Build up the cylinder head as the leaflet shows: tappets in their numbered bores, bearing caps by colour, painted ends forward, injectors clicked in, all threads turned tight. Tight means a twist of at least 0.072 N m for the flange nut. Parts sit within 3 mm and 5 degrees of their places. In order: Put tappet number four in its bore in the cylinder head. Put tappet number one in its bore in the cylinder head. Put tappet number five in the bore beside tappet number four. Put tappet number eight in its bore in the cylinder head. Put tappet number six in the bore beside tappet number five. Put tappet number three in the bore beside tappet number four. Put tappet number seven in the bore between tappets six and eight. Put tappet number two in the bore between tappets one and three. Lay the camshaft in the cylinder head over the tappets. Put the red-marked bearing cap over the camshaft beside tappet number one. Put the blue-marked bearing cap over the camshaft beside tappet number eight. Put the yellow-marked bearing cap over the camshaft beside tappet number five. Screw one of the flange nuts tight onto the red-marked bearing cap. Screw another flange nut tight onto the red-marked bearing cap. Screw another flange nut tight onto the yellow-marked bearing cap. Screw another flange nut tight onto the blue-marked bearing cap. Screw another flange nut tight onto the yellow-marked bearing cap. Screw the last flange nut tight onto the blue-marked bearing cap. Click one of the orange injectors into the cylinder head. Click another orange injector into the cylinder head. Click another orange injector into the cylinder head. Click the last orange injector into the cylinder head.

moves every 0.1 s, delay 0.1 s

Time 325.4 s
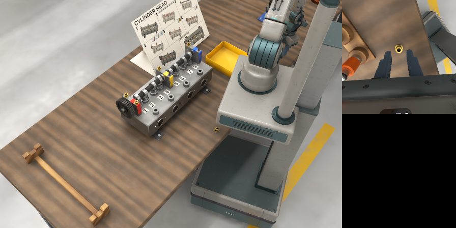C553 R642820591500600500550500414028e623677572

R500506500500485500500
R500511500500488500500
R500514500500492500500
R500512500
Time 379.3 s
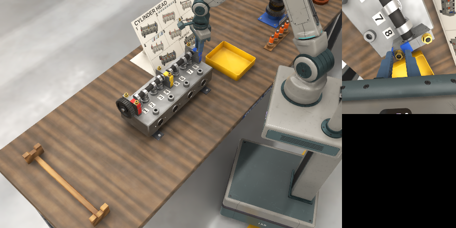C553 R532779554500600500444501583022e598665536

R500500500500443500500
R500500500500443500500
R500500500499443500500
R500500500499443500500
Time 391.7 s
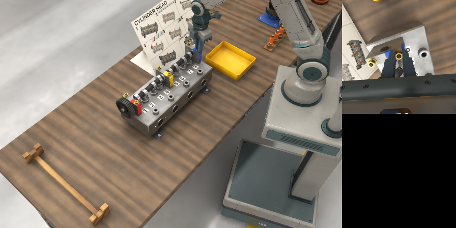C553 R531780554500600500538500408012e583664511

R501501499500555499500
R501501499500547499500e494503490
R501501499500535499510
R501501499500519499500
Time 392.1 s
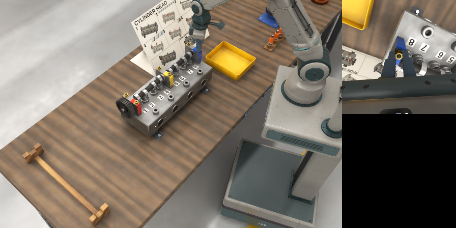C553 R531780554499600500466499406015e580665506

hold
R500500500500501500500
R501500501500498500500
R500500500500487500500
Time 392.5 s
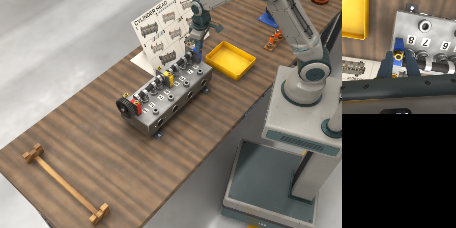C553 R532780554500600499456499410022e579665506

R500500500500474500500
R500499500500459500500
R500499500500449500500
R500500500499444501500
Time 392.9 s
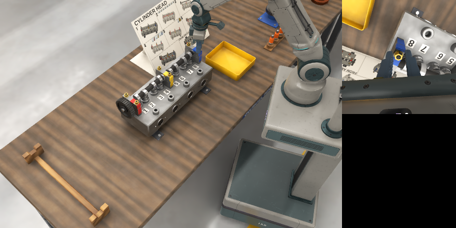C553 R532780554500600500490500401022e581664508

R500500501499443501500
R500500501499443500500
R500500500500443500500
R500500499500443500500
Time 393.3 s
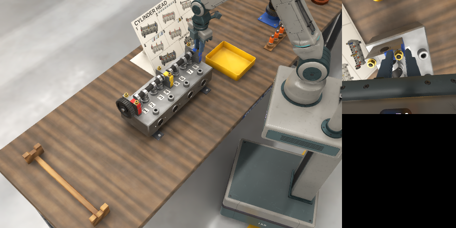C553 R532780554500600500566500425022e584663514

R501499500499443501500
R500499500499443500500e510499518
R500500500499443500500
R500501500499443500500
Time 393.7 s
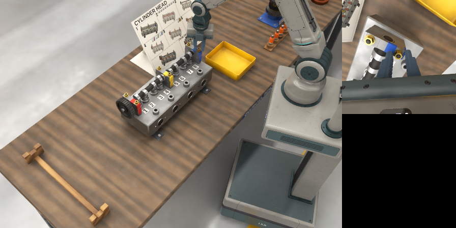C553 R532780554500600500600500498022e588663520

R500500500499443500500
R500500500500443501500
R500500500500443501500
R500500500500443500500
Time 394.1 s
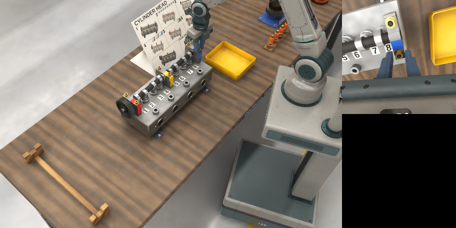C553 R532780554500600500561500579022e593663527

R500500500499443500500
R500500501499443500500
R500500501500443500500
R500500500500443500500
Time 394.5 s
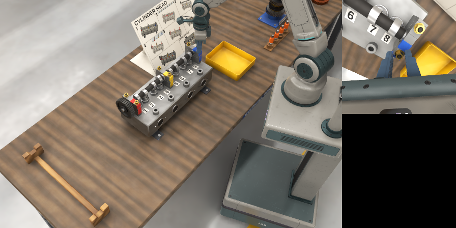C553 R532780554500600499493501600022e595664532

R500500500500443500500e510505518
R500500500499443500500
R500500500499443500500
R500500500500443500500
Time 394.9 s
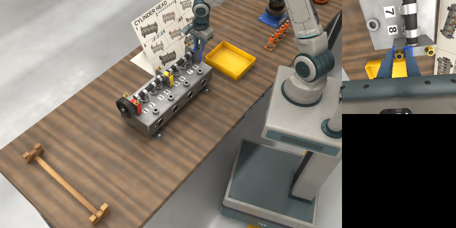C553 R532780554500600499415501553022e600667541

R500500500500443500500
R500500500499443500500
R500500501499443500500
R499500501500443501500
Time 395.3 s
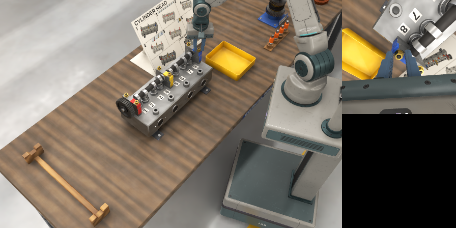C553 R532780554501600500401501483022e602669546

R500500500500445501500e510512521
R500500499500453500500
R500500500500465500500
R500500500500481500500
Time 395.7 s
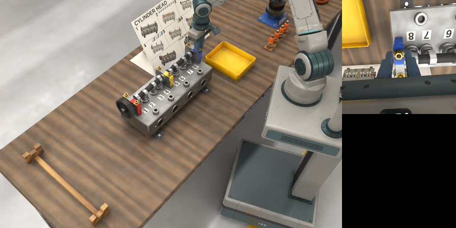C553 R532780554500600500441500419022e606674554

hold
R500500500499499500500
R500500500499500500484
hold
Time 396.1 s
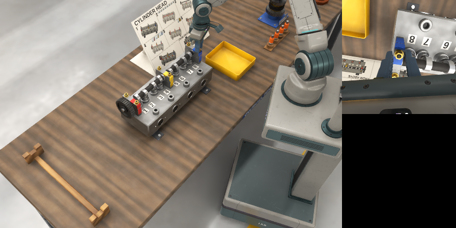C553 R532780554500600500456500410022e607675556

hold
hold
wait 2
R500500500501512500500
R500500500501526500500
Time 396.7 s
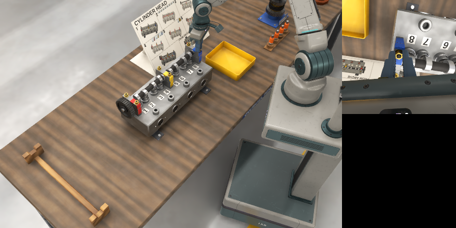C553 R532780554500600499455499411012e606675556

R500500500500540500500
R500500500500549500500
R500500500500554499500
R500500499500555499500
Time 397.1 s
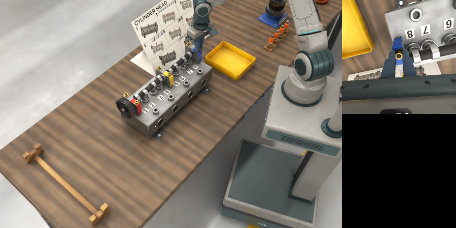C553 R532780554500600499417499444012e604672551

R500500499501555499500
R500500499501555500500
R500500499501555500500
R500500499500555500500
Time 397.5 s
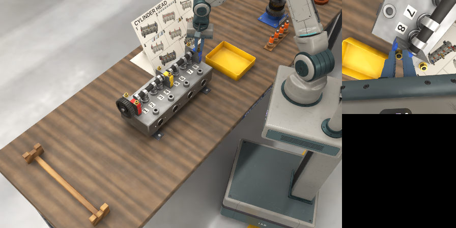C553 R532780554500600500405500531012e599667541

R500500499500554499500e493496486
R500500499500554499500
R500500499500555500500
R500500499500555500500
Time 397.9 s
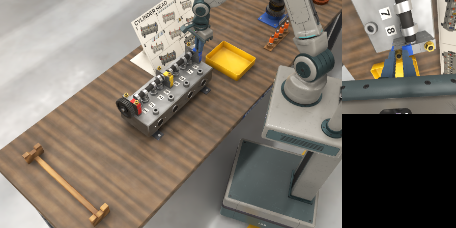C553 R532780554500600500447500585012e597665536

R500500499500555500500
R500500499501555499500
R500500499501555499500
R500500500500555500500
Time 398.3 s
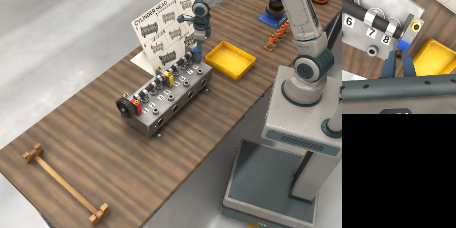C553 R532780554500600500534500594012e593663528

R500500500500555500500
R500500500500555500500
R500500500501554500500
R500500500501554499500e494500489
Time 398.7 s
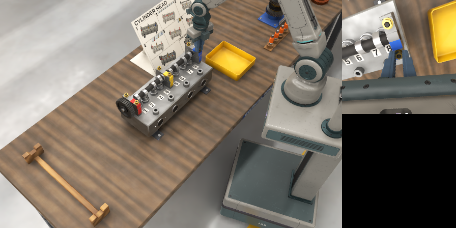C553 R532780554500600499591501541012e589663522

R500500500500555499500
R500500500500555500500
R501500500501555500500
R501500500501555499500
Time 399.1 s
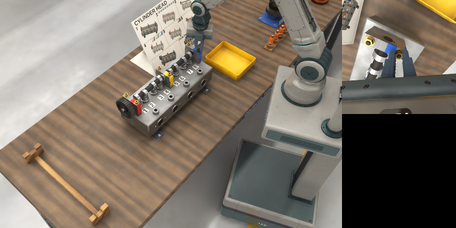C553 R531780554500600499593500464012e586663517

R501500500500555499500
R501500500500555499500
R501500500501555499500
R501500499501554499500
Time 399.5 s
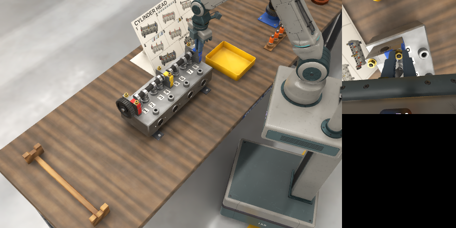C553 R531780554500600499548500412012e584664513

R501500499500549499500
R501500499500543499500
R501500499500537499500
R501500499500531499500
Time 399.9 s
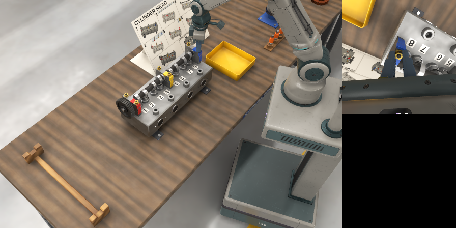C553 R531780554500600500478500402012e580665507

R501500499500524499500
R501500499500518500500
R501500499500512500500
R501500499500507500500e495502493
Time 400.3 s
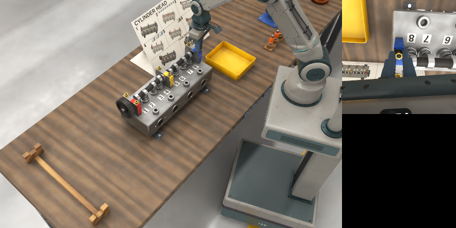C553 R531780554500600500444500417012e578666504

R501500499500504499500
hold
hold
R501500499500500500511
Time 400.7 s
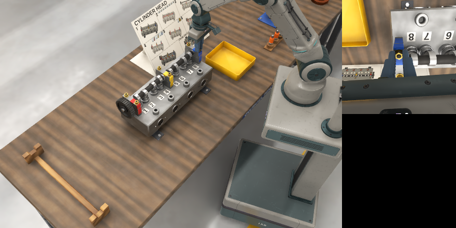C553 R531780554500600500438500421012e577666502

hold
hold
hold
R500499500
R501493500e501499496
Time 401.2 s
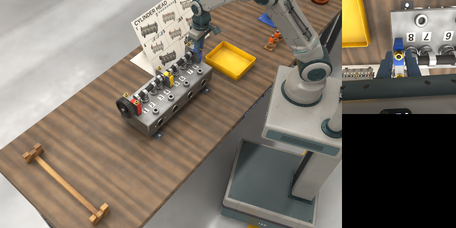C553 R531780554500600500438500421023e577666502

R502487501500499500500e502498492
R509485505500495500500e508494496
R518487510500491500500
R532495518499487500500
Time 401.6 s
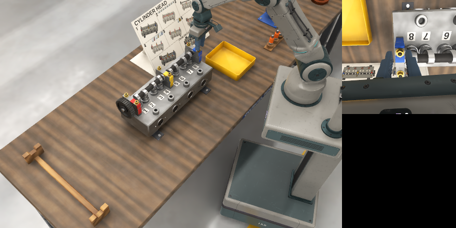C553 R534775555500600500442500418023e580664501

R543504524499485500503
R547509526500486500500
R547510526500487500500
R547510525500487500500
